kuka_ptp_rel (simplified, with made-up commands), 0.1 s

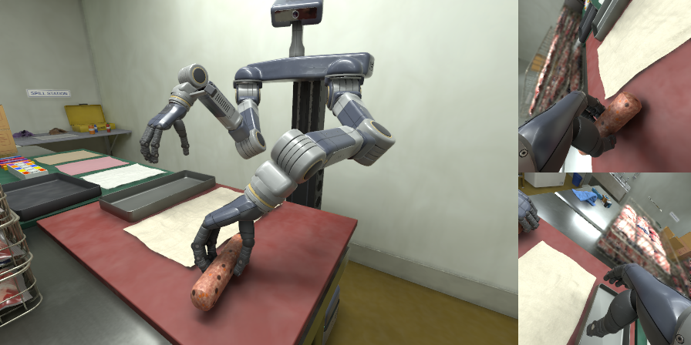R joints -37 58 33 90 -33 -98 -10, 581 -96 1056, 0 0 -100, 100 1 0, 87, tips 15 -4 124, 21 97 126, 4 99 125, -12 99 122, -28 99 105. L joints 28 69 -61 40 86 -63 -82, 702 217 915, 32 9 -94, -28 96 0, 34, tips 16 -22 124, 21 -70 125, 4 -71 125, -13 -71 121, -28 -68 109. Torso joints 594. Base. Camera 950 473 1206, -77 -56 -31, -58 81 0

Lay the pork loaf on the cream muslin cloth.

R: PTP_REL {A1 -0.07, A2 -1.03, A3 0.52, A4 1.55, A5 0.94, A6 -0.04, A7 -0.74}
R: GRIP(66.9)
R: SET_thumb({thumb_x 0.1, thumb_y 5.4, thumb_z -0.3})
R: SET_index({index_x 0.0, index_y -3.8, index_z 0.5})
R: SET_middle({middle_x 0.0, middle_y -5.3, middle_z 0.0})
R: SET_ring({ring_x 0.0, ring_y -5.4, ring_z 0.0})
R: SET_little({little_x 0.9, little_y -2.5, little_z 0.9})
L: PTP_REL {A1 1.57, A2 -0.47, A3 -1.34, A4 5.62, A5 -3.01, A6 1.07, A7 7.56}
L: GRIP(18.7)
